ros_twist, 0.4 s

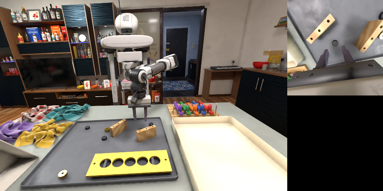R 736 -36 78, 0 0 -100, -23 -97 0, 42. Base. Camera 1324 -145 411, -92 21 -33, 23 97 -4

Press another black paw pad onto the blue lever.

twist: {linear: {x: 0.002, y: -0.004, z: -0.085}, angular: {x: -0.01, y: -0.02, z: 0.00}}
gripper: {position: 0.042}
cmd_vel: {linear: {x: 0.000, y: 0.000}, angular: {z: 0.000}}
